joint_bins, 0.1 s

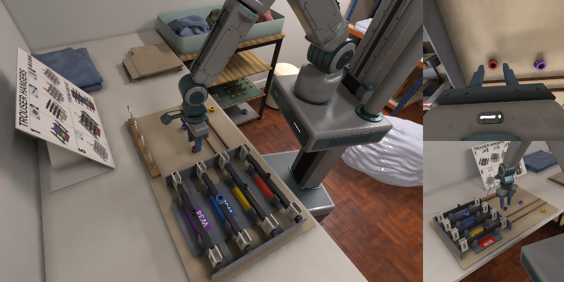R joints -18 41 -6 108 8 31 -10, 536 115 48, 0 0 -100, 30 -96 0, 42. Torso joints 521. Base. Camera 602 630 647, -16 -64 -75, -98 20 4

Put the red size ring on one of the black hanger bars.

129 131 129 127 129 127 127 98 128 128 128 128
